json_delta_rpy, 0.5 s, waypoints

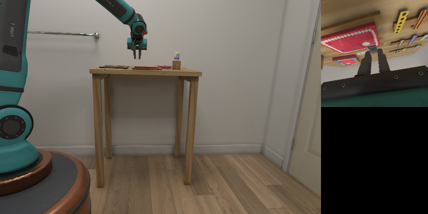R 768 -200 876, 64 24 -73, -35 94 1, 17. Camera -444 -681 869, 94 25 -23, 26 -96 3

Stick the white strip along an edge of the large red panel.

{"arm": {"position": {"x": 41.5, "y": -111.2, "z": -22.0}, "rotation": {"roll": -0.4, "pitch": 0.1, "yaw": 0.5}, "grip": 0.13}}
